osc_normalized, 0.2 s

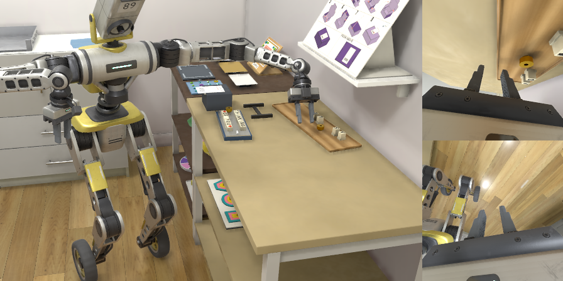R 270 -282 102, -12 -6 -99, 47 -88 0, 30. L 490 569 55, 55 -26 -79, 43 90 -1, 36. Base. Camera 1723 -636 792, -76 48 -44, 53 85 1

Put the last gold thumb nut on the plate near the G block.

[0.000, 0.000, 0.000, 0.000, 0.000, 0.000, 0.46, 0.052, 0.184, 0.002, -0.020, -0.038, 0.129, 0.34, 0.000, 0.000, 0.000]
